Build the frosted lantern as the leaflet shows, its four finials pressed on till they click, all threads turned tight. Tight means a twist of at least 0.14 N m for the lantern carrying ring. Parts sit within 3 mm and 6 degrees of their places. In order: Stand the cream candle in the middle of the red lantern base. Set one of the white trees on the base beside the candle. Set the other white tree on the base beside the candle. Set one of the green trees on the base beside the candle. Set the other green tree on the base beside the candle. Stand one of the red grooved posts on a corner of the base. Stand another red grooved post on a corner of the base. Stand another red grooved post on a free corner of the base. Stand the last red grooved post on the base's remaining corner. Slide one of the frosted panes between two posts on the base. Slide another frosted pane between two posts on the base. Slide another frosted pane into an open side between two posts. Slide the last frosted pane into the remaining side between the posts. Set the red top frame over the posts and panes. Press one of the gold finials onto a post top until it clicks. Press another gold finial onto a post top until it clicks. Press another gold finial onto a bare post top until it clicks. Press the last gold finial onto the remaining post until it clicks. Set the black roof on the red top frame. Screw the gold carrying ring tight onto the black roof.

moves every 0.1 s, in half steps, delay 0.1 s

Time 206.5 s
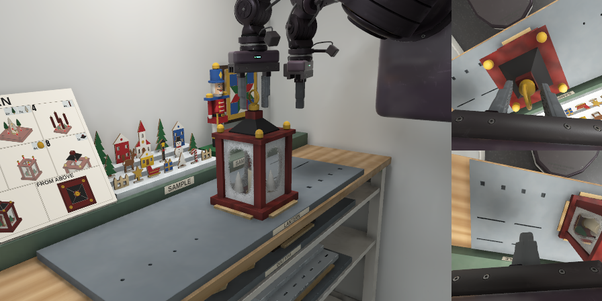C515 R552539517500600500458500409000e623449525 L517532474500600500413500450045e498443405

L501498498502476499460
hold
L501498498500500500468
L501500498500502500500
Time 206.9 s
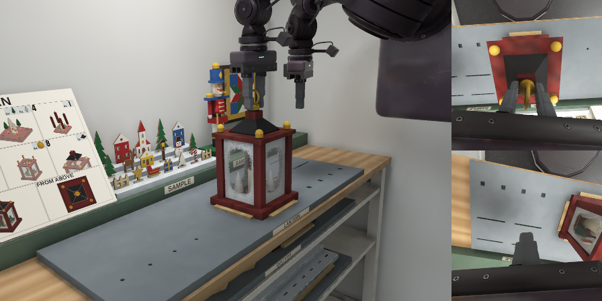C515 R552539517500600500458500409000e623449525 L517532474500600500425500434025e497444405

hold
hold
L501500496500546500500e511486501
L501500496500594500500
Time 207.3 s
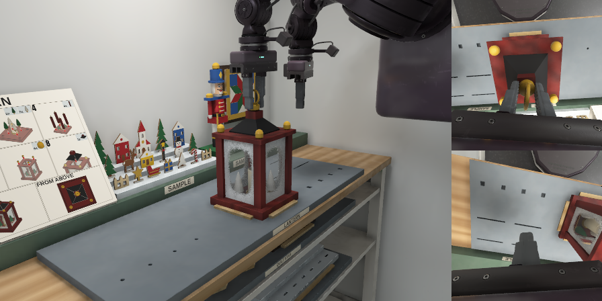C515 R552539517500600500458500409000e623449525 L517532474500600500422500438025e498443404

L501500496500610500500
L501500498500610500500e520476502
L501500498500610500500
L501500498500612500500
